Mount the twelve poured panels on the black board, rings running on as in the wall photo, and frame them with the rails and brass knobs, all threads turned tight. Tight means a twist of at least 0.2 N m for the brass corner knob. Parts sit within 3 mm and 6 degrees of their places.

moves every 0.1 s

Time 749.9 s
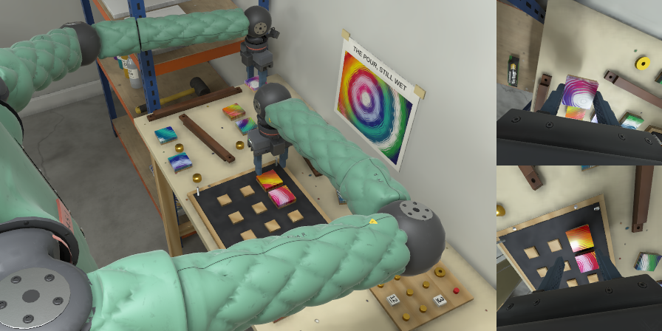C544 R513736486500600500593500537058e560660370 L504738587500600500558500418053e384676545

R501488445500523500500 L500477444500485500500
R501496441500526500500 L501489439499481500500
R501500439500529501500 L500497437499478500500
R501500437499532501500e511508449 L500500436499477500500
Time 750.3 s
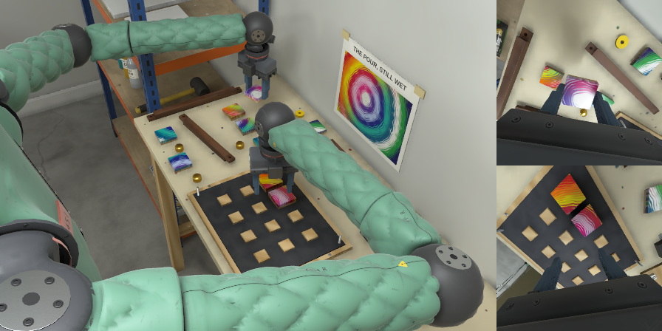C544 R513733462500600501600500499068e567661348 L505732561500600501577500437053e378679544

R501499437499532500500 L500500436499476500500
R500499437499532500500 L500499436499475500500e508516493
R500500437499532500500 L499500435499474501500e511516493
R501500437500532500500 L500499435499474501500
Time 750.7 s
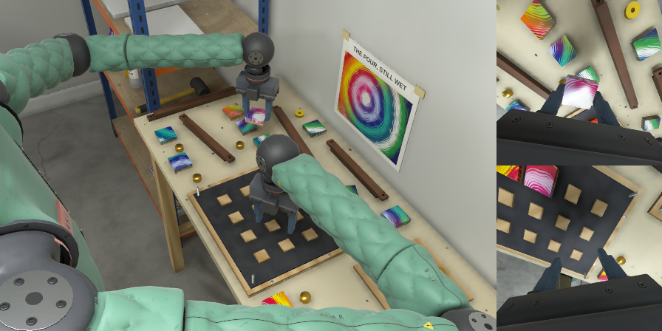C544 R514733435500600500588500453068e570664323 L505732534500600500595500469053e378684542

R501500438500530500500 L501499436500474500500
R501500438499529500500 L500499436500474500500
R501502444499525500500e494502446 L500499436500475500500
R501507451500520500500e492502451 L500499436500476500500
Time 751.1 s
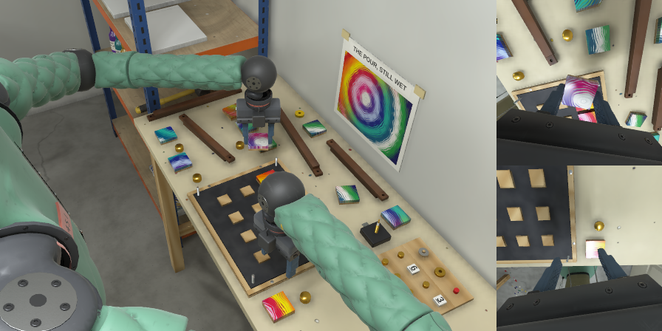C544 R515733409500600500561500421068e569666297 L505733507500600500600500507053e383694537

R500515465500515500500e492506464 L500499436499477500500
R500522477499511501500 L500500436499478500500
R500520490 L500504443500483500500
R500516497500502500500 L500511451500488500500
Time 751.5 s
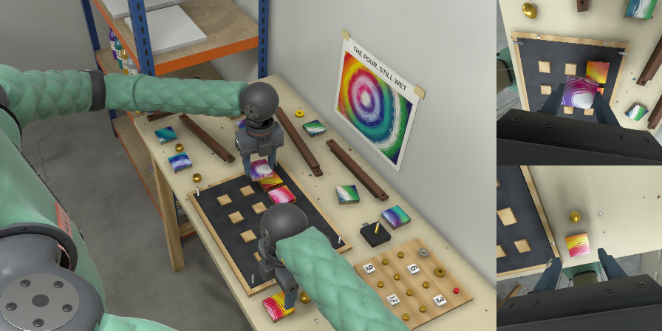C544 R515741399500600500547500412068e566669285 L505733481500600500593500537053e392705530

R499511500 L500518464500491500500
R498507500 L498522477500493500500e507516488
R499503500 L498520490500495500500e502509493
L499515497
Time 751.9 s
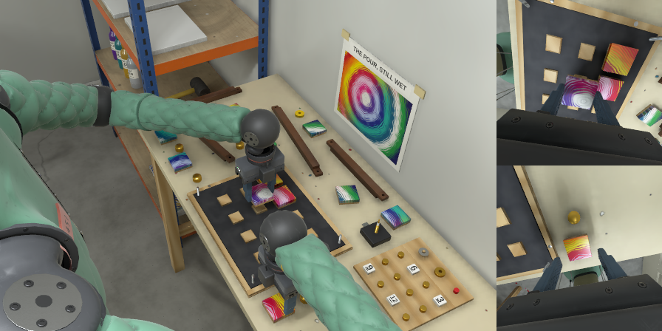C544 R515745399500600500546500411068e565672285 L505742470500600500588500547053e395712524

L499511499
L499507500
L499503500
hold
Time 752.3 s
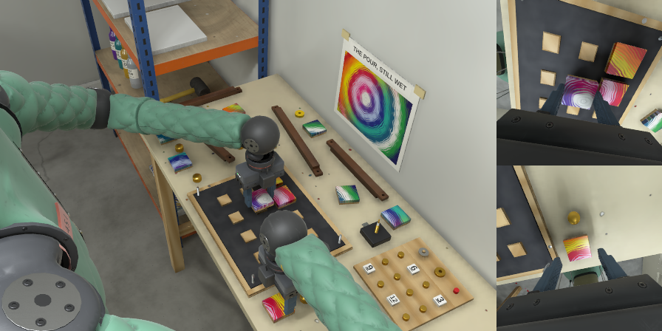C544 R515745399500600500546500411068e565672285 L505746470500600500588500547053e394713523

hold
L500498500
hold
hold
R498499500 L499499501
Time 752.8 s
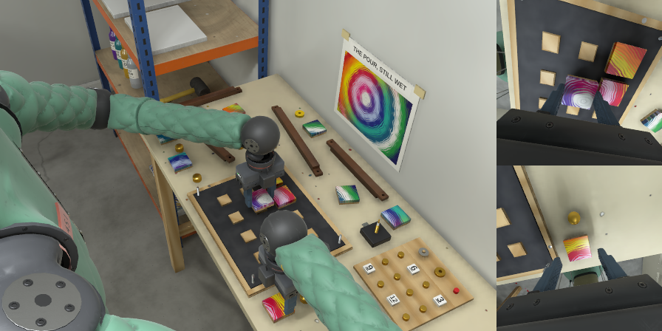C544 R515745399500600500546500411068e565672285 L505746470500600500588500547053e394713523

R498499501 L498499501
hold
hold
hold
R499509500 L499504500
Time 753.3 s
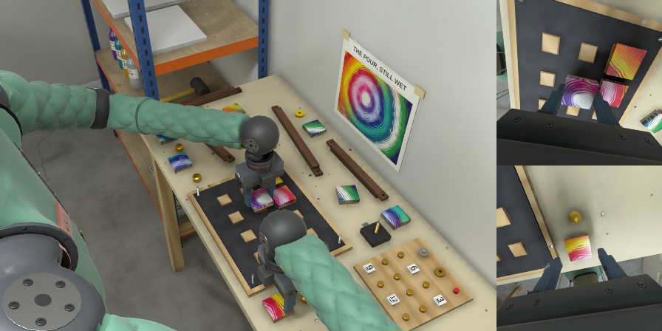C544 R515745399500600500546500411068e565672285 L505746470500600500588500547053e393713524

R499518501 L499510500
R498522501 L499512500
R498520501e498508505 L499510500
R499515500 L499507499
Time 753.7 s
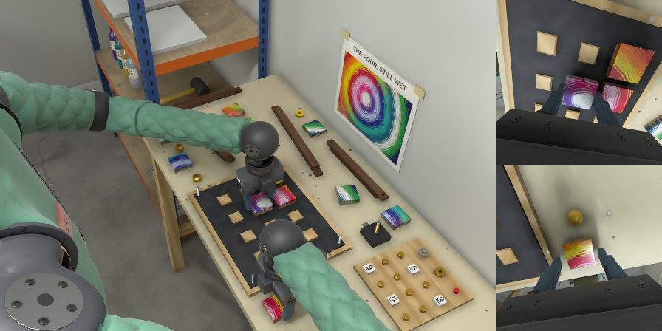C544 R515754399500600500546500411068e564676286 L505751470500600500588500547053e392714523

R499509500500500500460 L499504499500500500510
R499504499500500500460 L499502500500500500504
R499500499500500500460
R499499500500500500490 L499499500
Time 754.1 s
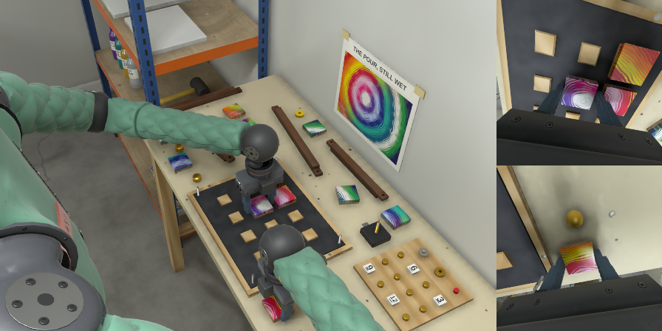C544 R515757399500600500546500411053e563677286 L505753470500600500588500547057e392715522

R499497500500499499490 L499497499
R499488500500499499490 L499486499
R499476501 L499474501
R498464506500496500500 L498463507500504500500
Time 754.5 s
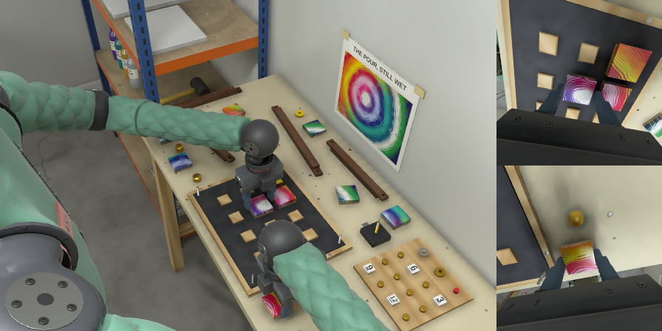C544 R515752400500600500547500412053e564675287 L505747471500600500588500547057e392714523

R496457515500490500500e511481520 L498459515500510500500e506478516
R492458532500483500500e514480540 L496465531500517500500
R490465546500478500500e513484555 L495477546500522500511
R488478556499473500500e509490566 L493488557500527500500
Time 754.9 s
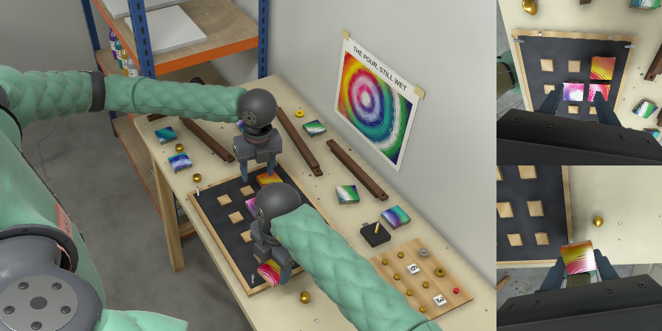C544 R512736412500600500566500425053e569667301 L504734483500600500597500526057e390703532

R486488563500469500500e504493572 L493494564500532500500
R485495565500466500500e500494573 L493498565500535500500
R487498562501465500500 L493499562500535500500
R487499561501464500500 L493498561500536500500
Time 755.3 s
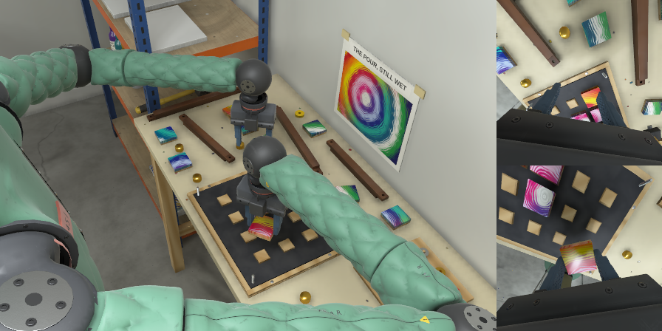C544 R506733440500600499594500465053e569664332 L501733511500600500597500476068e379689540

R487498562501464500500 L494497562500537500500
R487498562501466500500 L494498562501535500500
R487500561501467500500 L494499561501533499500
R488505556501471500500 L494501556500530499500
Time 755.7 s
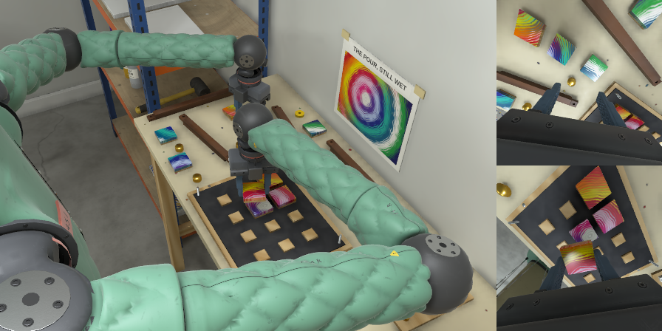C544 R501733467500600499599500517053e563661359 L499733538500600500572500431068e372680544

R490511550501475500500 L494504550500526500500
R493517535501481500500 L497512535501519500500
R496521520501487500500 L498519520501513500500
R500520507501494500500 L499519507501507500500e507505498
